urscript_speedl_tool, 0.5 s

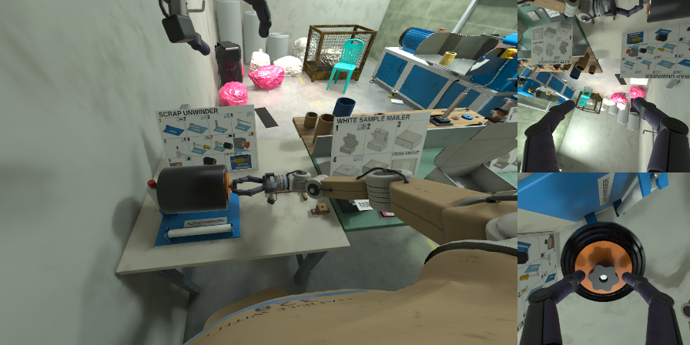R -78 482 378, -99 -3 -11, 11 -42 -90, 55, tips 0 -36 146, 0 35 146. L -44 59 349, 28 67 69, -96 26 14, 88, tips 0 53 146, 0 -52 146. Base. Head -21 47. Camera 623, 0 74 68, 100 0 0

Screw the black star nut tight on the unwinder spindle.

speedl(in_tool([0.000, 0.000, 0.000, 0.01, 0.00, -2.04]), a=5) # right
rq_move(144) # right
set_thumb([0.000, 0.000, 0.000]) # right
set_index([0.000, 0.000, 0.000]) # right
speedl(in_tool([0.000, 0.000, 0.000, 0.00, 0.00, 0.00]), a=5) # left
rq_move(77) # left
set_thumb([0.000, 0.000, 0.000]) # left
set_index([0.000, 0.000, 0.000]) # left
set_base([0.000, 0.000, 0.000])
set_head([0.00, 0.00])
